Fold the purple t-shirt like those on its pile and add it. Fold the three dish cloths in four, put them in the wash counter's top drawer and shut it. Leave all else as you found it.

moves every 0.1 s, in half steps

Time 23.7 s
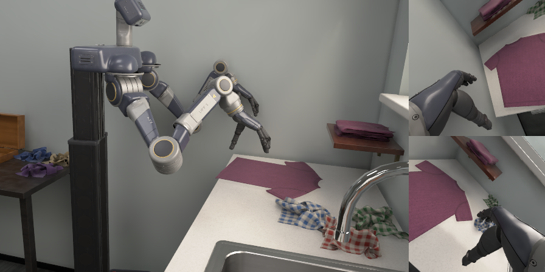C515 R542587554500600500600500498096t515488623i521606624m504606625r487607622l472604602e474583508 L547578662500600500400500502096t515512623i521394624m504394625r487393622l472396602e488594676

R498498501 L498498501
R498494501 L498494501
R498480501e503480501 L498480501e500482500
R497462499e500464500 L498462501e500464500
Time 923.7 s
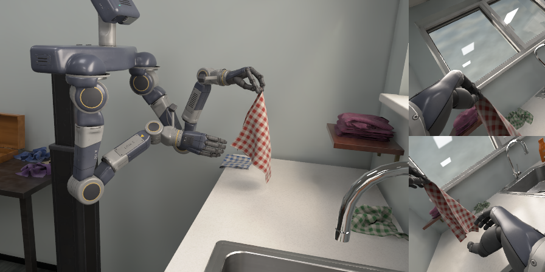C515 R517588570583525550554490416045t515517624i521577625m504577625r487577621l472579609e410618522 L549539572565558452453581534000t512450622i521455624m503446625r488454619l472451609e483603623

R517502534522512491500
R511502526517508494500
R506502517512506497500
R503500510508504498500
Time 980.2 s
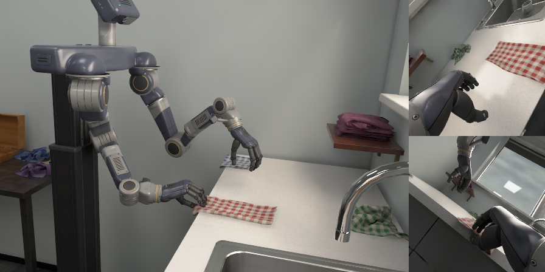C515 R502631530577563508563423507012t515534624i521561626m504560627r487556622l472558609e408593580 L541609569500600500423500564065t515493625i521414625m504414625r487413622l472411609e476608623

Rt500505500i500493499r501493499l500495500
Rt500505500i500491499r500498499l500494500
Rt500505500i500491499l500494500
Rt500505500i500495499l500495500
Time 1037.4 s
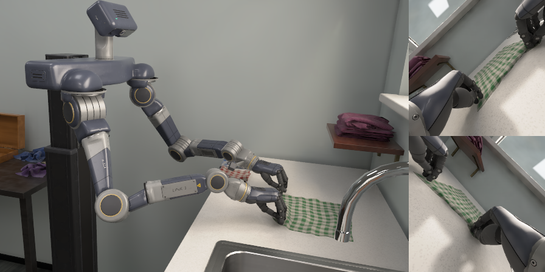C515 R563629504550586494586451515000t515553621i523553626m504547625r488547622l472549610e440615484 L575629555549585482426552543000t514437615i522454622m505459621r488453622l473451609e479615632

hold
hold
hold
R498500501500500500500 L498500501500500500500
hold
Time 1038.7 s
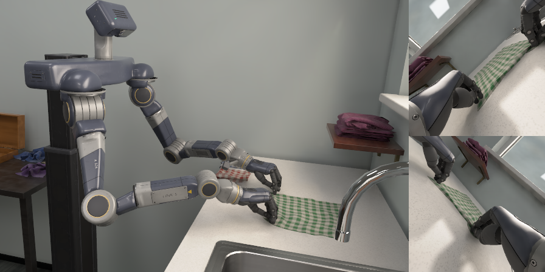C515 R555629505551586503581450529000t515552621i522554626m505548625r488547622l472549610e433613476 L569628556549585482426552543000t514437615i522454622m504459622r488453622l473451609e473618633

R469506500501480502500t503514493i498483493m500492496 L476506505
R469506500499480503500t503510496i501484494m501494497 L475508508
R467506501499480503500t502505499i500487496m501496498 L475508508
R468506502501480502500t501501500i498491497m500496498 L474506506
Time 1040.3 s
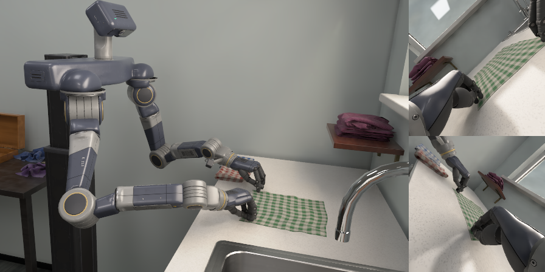C515 R537629506546586524562450560000t514550622i522555627m503549626r488547622l472549610e423609468 L556628560549585482426552543000t514437615i522454622m504459622r488453622l473451609e458624633

hold
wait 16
R497494499e502488499 L499496503e500488500
R497478499e502470499 L499478503e500472500
R499460498t501501500e502460499 L499460503e500460500
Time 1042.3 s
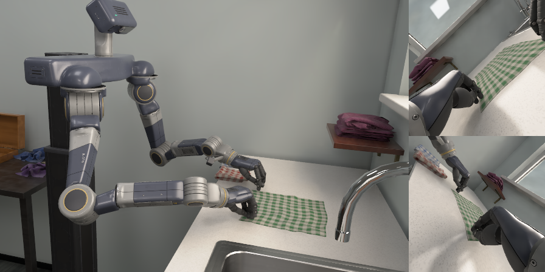C515 R537626505545586524563450560000t515549622i522555627m504547625r488547622l472549610e423606468 L556625560549585482426551543000t514437615i522454622m504459622r488453622l473451609e458622633

R496454502t501502500i499491497m501497499e503458501 L496452502e502458499
R497460504t501504499i499490497e503460501 L496460502e500458500
R496474502t501505498m501496498e503472501 L498474501e500470500
R498492501t500495501i499495498m500503499r500504500l500504500 L499492503t504497499i498508497m500498500r500496500l500496500
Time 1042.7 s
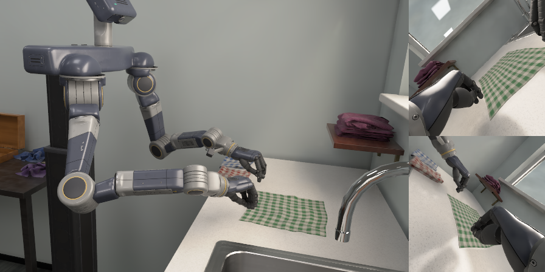C515 R537619505545586524563450560000t515549622i522555627m504547626r488547622l472549610e423598468 L556618560549585482426552543000t514437615i522454622m504459622r488453622l473451609e458614633

Rt500494502i499496499 Lt502504503i499504498m499496500
Rt500495501 Lt500510506i500501498m499494501
Rt500497500i499495498 Lt500517509i501498499m499492503
Rt499496501m499501501 Lt499519510i501496500m499492504
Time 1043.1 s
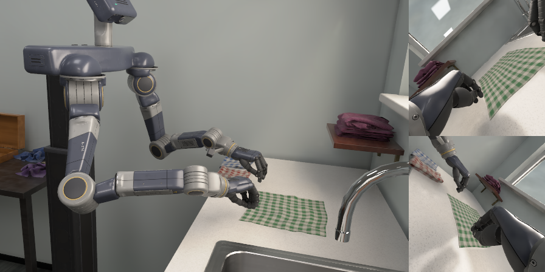C515 R537619505545586524563450560000t515548622i522555627m504549624r488551622l472553610e423599468 L556619560549585482426552543000t514438617i523451622m504457621r488449622l473447609e458614633

Rt499497501
R499498503498502501500t499497501i500496499 Li501497500m498493503
R501498502499504503500t500497500 L500498500501500502500t498519507m498493503
R504498503498510505500 L501498497503500505500t497518506i501498501
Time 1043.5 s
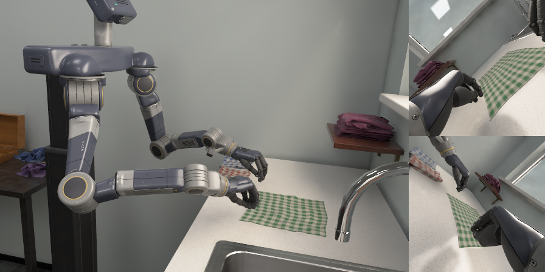C515 R537619505544587522565452559000t515548621i523554627m503548625r488551622l472553610e423598467 L556618560548586482425550543000t514441620i524451622m503455622r487449622l473447609e458614633

R508498503498518510500 L503500496504500509500
R509498505497524512500t499497501m500502501 L505500496503500512500i501498501
R511500504495526513500 L505500493504500513500t497516505
R512500505495528513500 L505500493506500513500t496516505i502497501
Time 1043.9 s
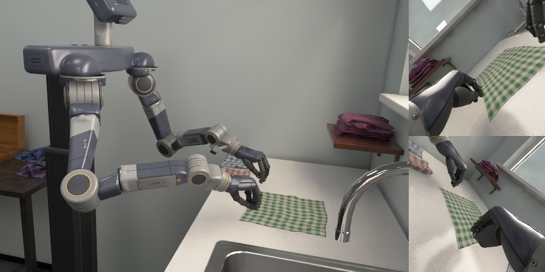C515 R540619505539591512579460547000t515547621i523554626m504548625r488551622l472553610e426596465 L557619559540591486421542545000t514442620i524451622m503455622r487449622l473447609e466611633

R511500504496528515500 L505502493506500513500
R511500504496528515500 L505502493505500515500m499494503
R512500503495528513500 L505504493505500515500t496513504i501499501m499494502
R511504504495528513500t499497500i500498499 L505506491506500513500i501499501
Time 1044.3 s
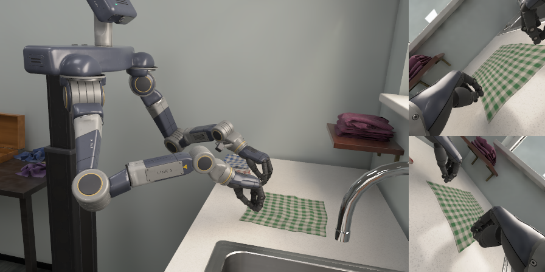C515 R542620505530595502591471530000t515547621i523554626m504548625r488551622l472553610e431596468 L558620557530595490417531546000t515443620i525450623m504454621r487449622l473447609e474607633

R511508504498528514500 L503508492506500513500
R510514502500528513500i500498500 L503514492506500513500
R510522502499526512500 L505522491506500513500t495512504
R508526503498520510500e524500513 L503526492505500511500i501498501m500495503
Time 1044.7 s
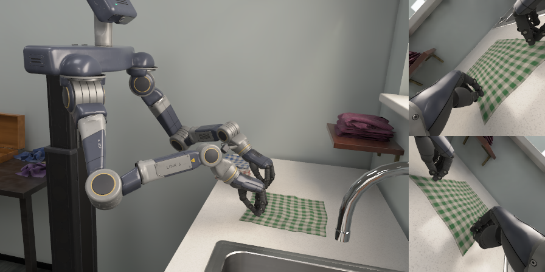C515 R544624506520598497597480512000t515546621i523553627m504548625r488551622l472553610e438597472 L559624555521598494415521548000t515444621i525450623m504454621r487449622l473447609e480603631

R504522503499514507500e517498507 L503520496504500507500
R501512502500508504500t499498501 L499512498502500504500
R499504503501504502500 Lt494512503
hold
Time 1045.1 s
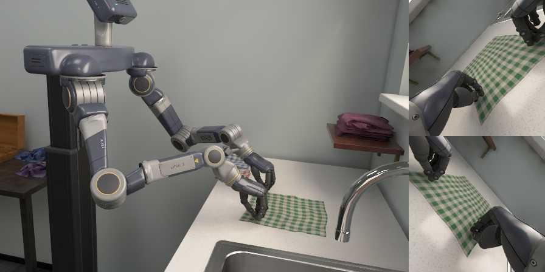C515 R545627506517598496598483506000t514545621i523553626m503549625r488551622l472553610e440597473 L559627554518598496414518548000t515444620i526450623m504454621r487449622l473447609e481603630

L498498501
Li501498501
hold
Li502498501
Rm500501500 L500498500
R499498498i499498500 Lt493512503
Rt499499501
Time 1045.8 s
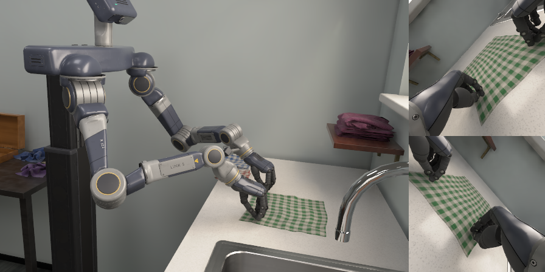C515 R545627506517598496598483506000t514545621i523553626m503550625r488551622l472553610e440597473 L560627554518598496414518548000t516445620i527450623m504455621r487449622l473447609e481603629

hold
hold
Lm499494503
R496500502 L498500501
R496502502 L498504501
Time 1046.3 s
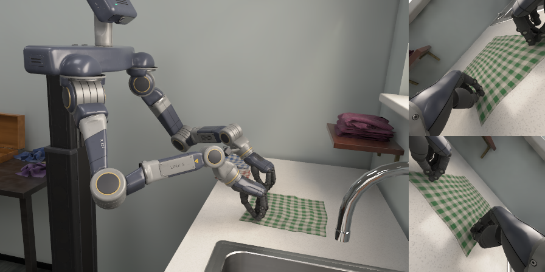C515 R545627506517598496598483506000t514545622i522552626m503550626r488551622l472553610e440597473 L560627554518598496414518548000t515446620i527450624m504455621r487449622l473447609e481603629

R498504501m500499500 L498506501
R498504501 L498506501
R498504501 L499504503
R498504501 L499504503
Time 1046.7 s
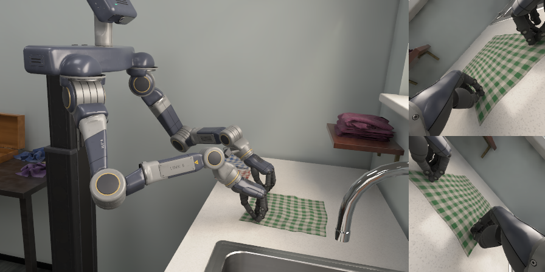C515 R545628506518598496598483506000t514544622i522552626m503550626r488551622l472553610e440597474 L560628554518598496414518548000t515446620i527450624m504455621r487449622l473447609e481603629

Rm500500499 L498504501
R498502501t501511496i499493497m501493498r500496499l500496500 Lt495500499i499504499m500501502r500504500l500504500
Rt503525488i498485493m501489496 Lt498486492i497511496m500505500
R498500501t505534480i497480489m502487493 Lt501476484i495516493m501507498
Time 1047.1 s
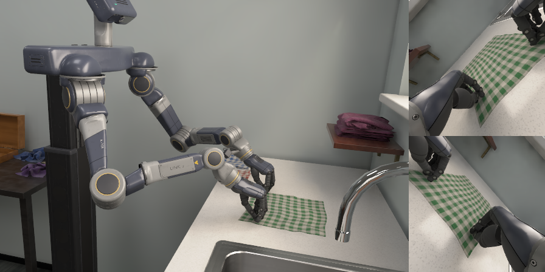C515 R545628506518598496598483506000t513549621i524545624m502547626r488548621l472550610e440597474 L560629554518598495414518548000t514441617i525455622m504457622r487453622l473450609e481603629

Rr500499500 Lt502478485i496513493
Rt505527483i496487492 L496500502t503486490i498511494
R494502501t506524485i498486492m502490494 L494502505t505487491i501513493
R488502503 L489502505i502511495
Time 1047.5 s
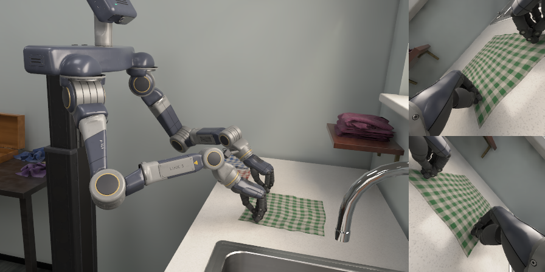C515 R545628506518598496598483506000t513556618i521546623m503548625r488547621l472549610e440598474 L559629555518598495414518548000t512437615i519458621m505460620r487453622l473451609e480603630

R482502504i498485492 L483504506m500503500
R474504506 L474506506501500502500i501511494
R469504509 L466506508t506487491m500503499
R465504510 L461506510i500512494
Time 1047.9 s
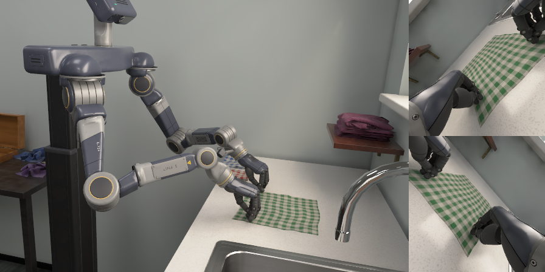C515 R539628507518598495598482506000t514556618i522546623m504548625r488547621l472549610e436600475 L554629556518598496414518548000t514437614i520457621m505461620r487453622l473451609e477606630

R463506511 L459506511i499512494m500503499
R461506512 L459506511
R461504512 L461508510503502501500t505487491
R461506510 L460508509
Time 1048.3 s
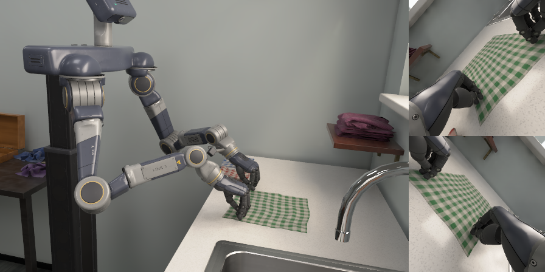C515 R532628509518598495598482506000t514556618i522546623m504547625r488547621l472549610e429604477 L546629558519598496414518548000t514437614i521456622m505461621r487453622l473451609e469610631

R461506510 L458506509
R461506512 L459506511
R461506512 L459506511
R461506510 L459508511501500502500
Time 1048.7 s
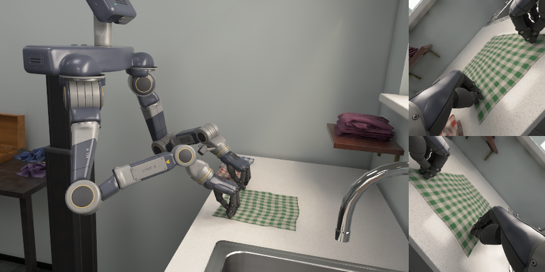C515 R524628511518598495598482506000t514556618i522546623m504547625r488547621l472549610e422608480 L537629561518598496414518549000t514437614i521456622m505461621r487453622l473451609e461613631

R461506510 L461508510
R461506512 L461506510
R463506511 L458506509
R463506511 L459506511
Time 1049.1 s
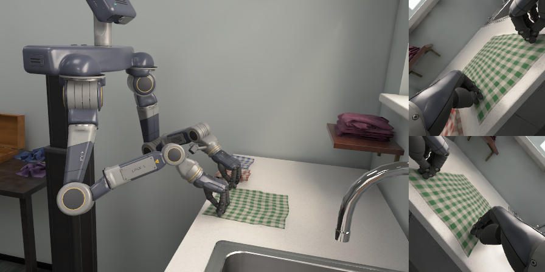C515 R516628513518598495598482506000t514556618i522546623m504547625r488547621l472549610e414611486 L529629563518598496414518548000t514437614i521456622m505461621r487453622l473451609e450616629

R462506510 L461506510
R462506510 L462506510
R469504509 L468506507
R477504507 L474506506
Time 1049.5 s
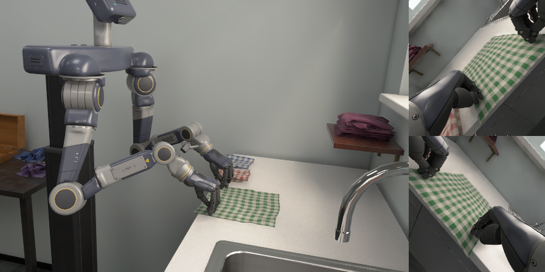C515 R509628515518598495598482506000t514556618i522546623m504547625r488547621l472549610e407613491 L522629564518598496414518548000t514437614i521456622m505461621r487453622l473451609e439618625

R485506505 L485506505
R491506504 L490506503
hold
R496504502
hold
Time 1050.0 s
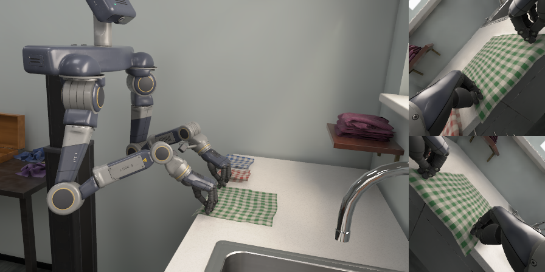C515 R508628515518598495598482506000t514556618i522546623m504547625r488547621l472549610e405613491 L521629565518598496414517548000t514437614i521456622m505461621r487453622l473451609e435618623

hold
L496506502501500502500
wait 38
L498504501
R498498501 L496496502
R496488502502500499500 L496488502500500500500
R496478502501500497500 L496478502498500496500
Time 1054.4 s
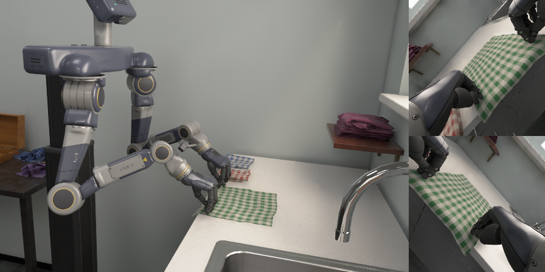C515 R508627515518598496598482506000t514556618i522546623m504548625r488547621l472549610e405613491 L520628565517598496414517548000t514437614i521456622m505461621r487453622l473451609e436618623

R494474501500500496500 L494472501
R495474503 L494474501498500496500
R496480502501500497500 L496478502
R496488502t503510495i499492497m500496497r500504500l500504500 L497488504t504496499i499507497m500496501r500496500l500496500
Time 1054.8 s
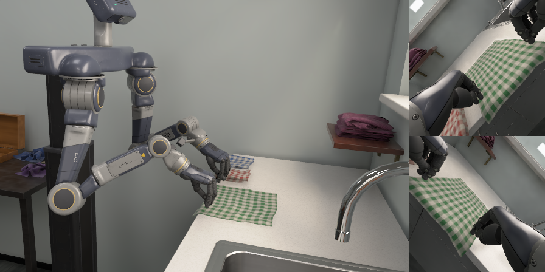C515 R507622515520598496598480506000t514557618i522546623m504548625r488547621l472549610e406613491 L520622565520598495415519548000t514437614i521456622m505461621r487453622l473451609e437618624

Rt502505498i499495499m500498498 Lt502502503i500503498m499493502
Rt500498501i499499500m500500499 Lt500508506i500501498m498492502
Rt499488505i498503501m500502501 Lt499513508i499498499m498492503
Rt499488505i499502500m500502501 Lt499519509i500495500m498492503
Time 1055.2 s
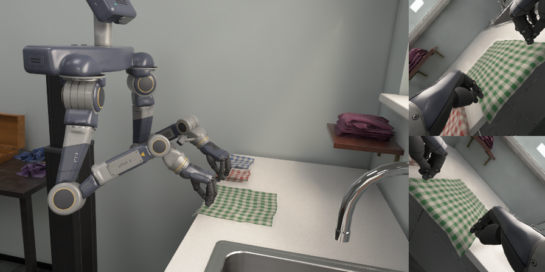C515 R507622515520598496598480506000t514554620i523550625m503548625r488551621l472553610e406613491 L520622565519598495415519548000t514436617i523454622m504457621r487449622l473447609e438618624

Rt499489504i500501500 Lt499519508i501496500m498493503
R501498502t498489503i501501500 Lt499521507i501496500m498492503
R504492503501500497500 Li502496501
R507486505500498496500i501502501 Lt498514506i502497501m499494503
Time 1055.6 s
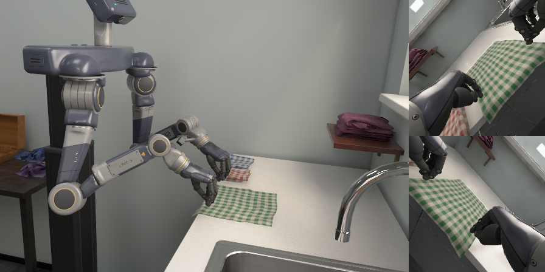C515 R507621515521598497598479506000t514553620i524549625m503548625r488551621l472553610e407613491 L520622565520598495415519548000t514441619i523453621m503454621r487449622l473447609e438618624

R510480506501498493500t497491502e512502510 Lt498514505i502497501
R512474507501498493500i501502500m499503501e513506518 Lt497513505m499495502
R514472506503498492500t496491502i502502500e518508523 Lt497515504i501497501
R515470508503498492500t496492502i502502500m499502501e517508525 L498500501t497513505i501498501
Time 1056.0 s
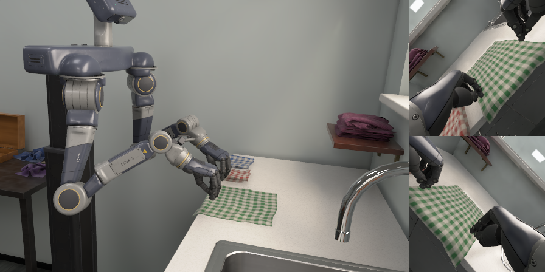C515 R511616517526597498596474508000t514552619i524548625m503547625r488551621l472553610e409614494 L520622565520598495415519548000t514442620i524452621m503454621r487449622l473447609e438618624

R515470508503498492500t496493502e517508530 Li502498502
R512470507503500492500e514508533 Lt496512505
R508476507503500492500t496493502e511510537
R504480507504500494500i502504501e508510539 Lt496513504i501497501
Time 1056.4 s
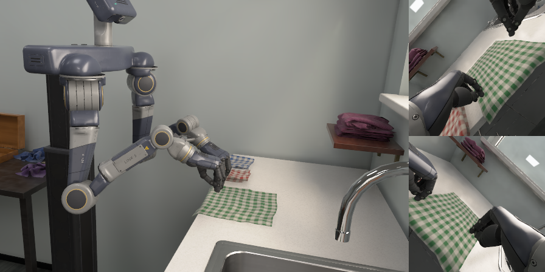C515 R514610518531595501595469508000t514552619i525547625m503547624r488551621l472553610e413616501 L520622565519598495415519548000t514443621i525452622m503453621r487449622l473447609e438618624

R501486506505500496500t495493501e503508538 Lt496513503
R495492504504498498500e499506538
R491500500e493504537 Lt496511504i501499500m500496502
R488506499503500501500t495493502i503505502e490504534
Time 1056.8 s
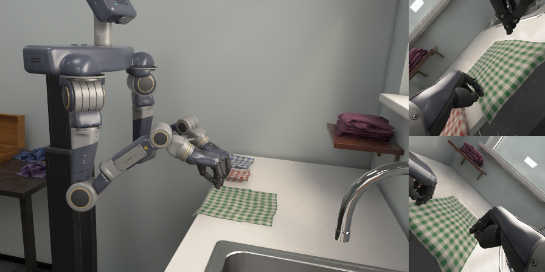C515 R514609519533594503594467508000t514551618i525547625m503547624r488551621l472553610e413618509 L520622565520598495415519548000t515444621i525451622m503454621r487449622l473447609e438618624

R485510496504502503500e488502530 Lt495510504
R482516495500500504500e486502527 Lt495511503
R481518494498500505500e485500523
R480520492498500505500 Lm499496502
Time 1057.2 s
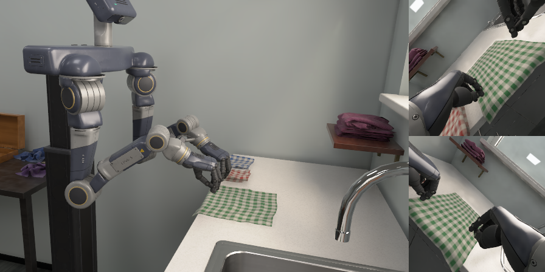C515 R510612518530595504595470507000t514551618i528552626m503547624r488551621l472553610e409618515 L520622565519598495415519548000t515444621i526451622m504453621r487449622l473447609e438618624

R480520492498500505500i498499500 Li501498501
R480518492498500505500i497498500 Lt494511503
R483514493498500505500
R486512494498500505500
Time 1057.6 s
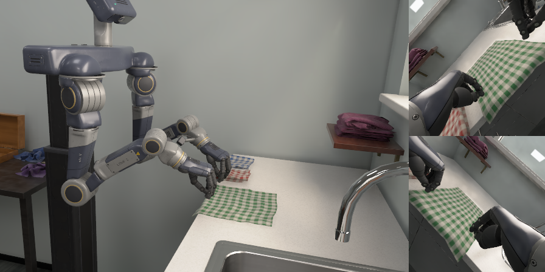C515 R506616516526597503596474508000t514550618i525551626m503547624r488551621l472553610e406618518 L520622565520598495415519548000t515445621i526450622m504454621r487449622l473447609e438618624

R488508495 Lt495510503i500499500
R494504496 Lm500496502
hold
Li501499501
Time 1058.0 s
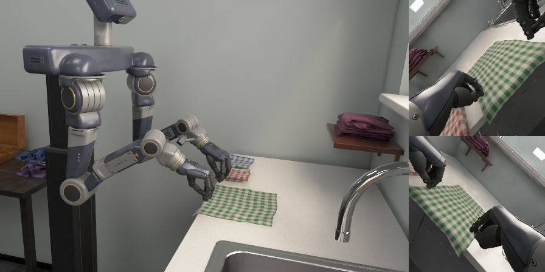C515 R505617515524597502597475508000t514550618i525551626m503547624r488551621l472553610e405618519 L520622565519598495415519548000t515445621i527450623m504454621r487449622l473447609e438618624

hold
Lt494509503
hold
Lt493511503m499495502
Le496500493
Rm500503501
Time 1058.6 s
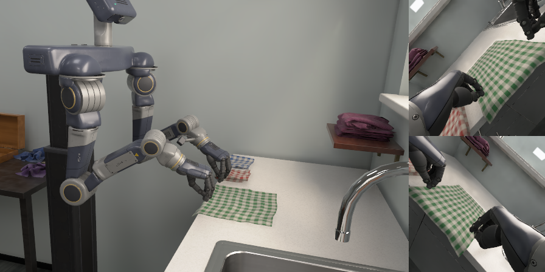C515 R505617515524597502597476508000t514550618i525551626m503547624r488551621l472553610e405618519 L520622565520598495414519548000t515445622i527450623m504453621r487449622l473447609e437618623

hold
Le496500493
hold
hold
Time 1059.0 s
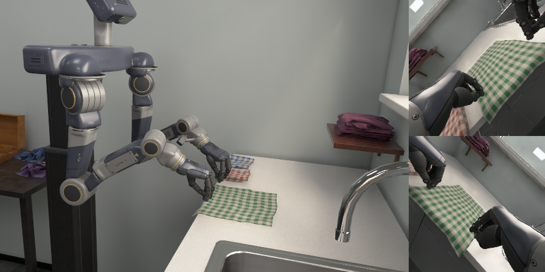C515 R505617515524597502597475508000t514550618i525552626m503547624r488551621l472553610e405618519 L520622565519598495415519548000t515446622i527450623m504453621r487449622l473447609e436618622

R494500501499500498500 L495496504498500496500i501500500
R490500503499500494500t495490503i499501500m499506502r499503501l500503500 L491492504495500494500t494514504i501497501m499493503r500497500l499497501
R484500503501500488500t494479504i500510502m499515503r499512501l499511501 L481488507490502489500t493524505i502487502m499484504r500491500l498489501e446496495
R478500506501500484500t494470504i500520502m498524504r500517501l500518500 L474486511488504484500t494533504i501478501m499480502r500480501l499481500
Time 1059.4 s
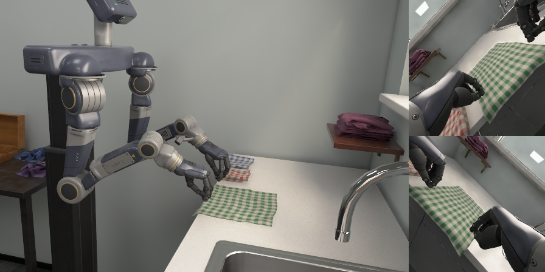C515 R504618516529596503595471508000t513544620i525554627m503552626r487555622l472557610e400617523 L518620566524597491416525548000t514452624i528446624m503449622r487446622l472443610e430618621

R474500506501500479500t497474502i500520500m500517500r501519500 L468490511486506480500t495527502i499480500m499482501r500485500l501484500
R472502507502500477500t501486501i499514499m501513499r501512499 L469490515483504479500t500516499i497487500m501486500r500491499l501490499
R470502508502500477500t503495501i498506499r500506499l501507499 L469494515483504479500t502507499m501491501r500494499l501494499
R470504508502500477500t503499501i498501499 L469498513483504479500t502503499i497499501r500495500
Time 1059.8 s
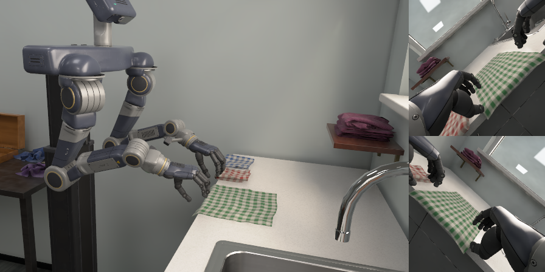C515 R498618517544590504589456507040t510519622i524574627m503573626r488574622l472573609e385611534 L512618568537590479423543547039t510480626i526426624m503427624r487429621l472426609e408612621

R470506508501500475500m501501499 L469502513483504479500t502501500m500499501
R470508508501498475500t502501500i499500499 L469504513484504477500t502500500i497501501m500500501
R469512509501498475500t502501501i499500500 L469510515485504478500
R469516509502498477500i499500500 L469518515486504480500t502499499
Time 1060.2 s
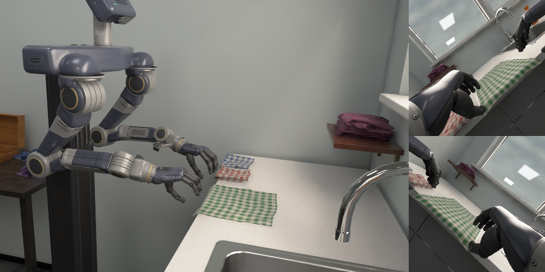C515 R493619519560580505580440508040t513519623i522574626m504574625r487574622l473576609e369602536 L506619570550580467433560543040t513481625i523426625m503426625r487426622l472424609e393603631

R474518506503498479500 L478522513489502483500
R483522502501500484500 L487520511491502487500i499500500
R488526499501500488500 L491518504492502488500
R491524500501500488500t501500500e500492531 L491522504492500488500
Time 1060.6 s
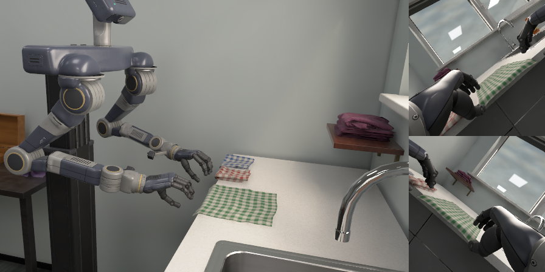C515 R488624520569572507572431507039t514520624i522574626m504574625r487574622l473576609e360597526 L502623572558571461441570540039t514480625i522426625m503426625r487426622l472424609e397598651

R492526502502500486500e513496558 L492530506492500488500t501500500
R494532501500500487500 L493536504493500490500
R496528502500500491500 L496530502496500493500
R498518501500500496500 L499518498498500496500
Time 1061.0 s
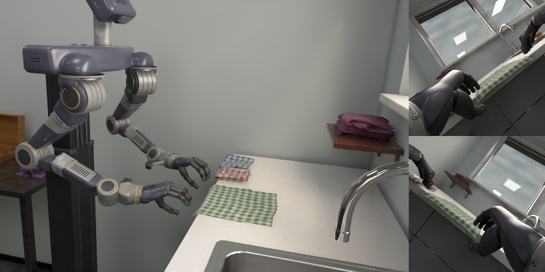C515 R487630520575566507565424507039t515520624i522574626m504574625r487574622l473576609e363596537 L501630573563565457446576536039t515480625i521426625m503426625r487426622l472424609e404597659

R499508498501500497500
hold
hold
L498500501
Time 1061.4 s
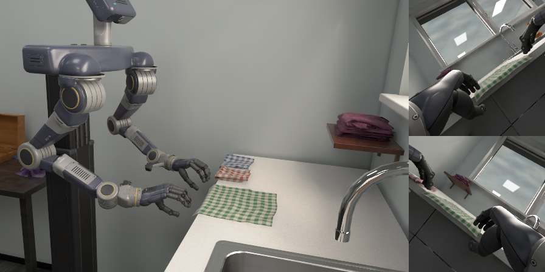C515 R487631520576565507564424506039t515520624i522574626m504574625r487574622l473576609e364597538 L501631573563564457447577536039t515480625i521426625m503426625r487426622l472424609e405597659

hold
hold
R501500497
hold
hold
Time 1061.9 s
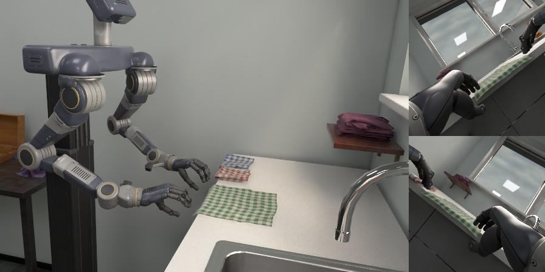C515 R488631520576565507564424506039t515520624i522574626m504574625r487574622l473576609e364597538 L501631573563564457447576536039t515480625i521426625m503426625r487426622l472424609e405597660

R500502500 L499500498499500498500
R504504498501500497500 L505502497498500496500
R510508497501500493500 L511506495497500495500
R516510497500500491500 L517510494495500494500
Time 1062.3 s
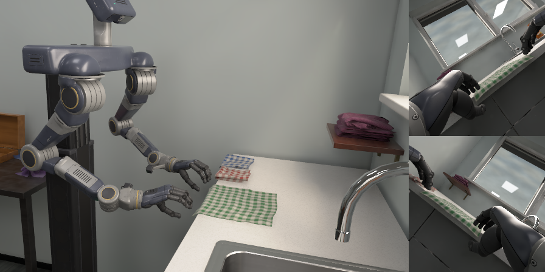C515 R489632519578562508562422506039t515520624i522574626m504574625r487574622l473576609e366598539 L503632572565562456449579535039t515480625i521426625m503426625r487426622l472424609e407598659

R522510494501500488500 L522510494494502492500
R525506492502500490500 L525506492496502493500
R527502491 L528504493497500495500
R526500494501500497500 L528502493
